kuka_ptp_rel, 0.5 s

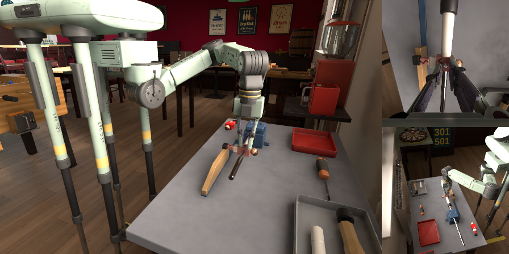R joints -68 110 81 126 69 86 -152, 598 7 877, 0 1 -100, 100 5 0, 16. Torso joints 593. Base. Camera 700 -639 1177, -39 85 -36, 91 41 -1

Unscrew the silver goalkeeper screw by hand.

PTP_REL {A1 0.42, A2 -6.48, A3 -3.19, A4 0.68, A5 2.79, A6 6.03, A7 42.11}
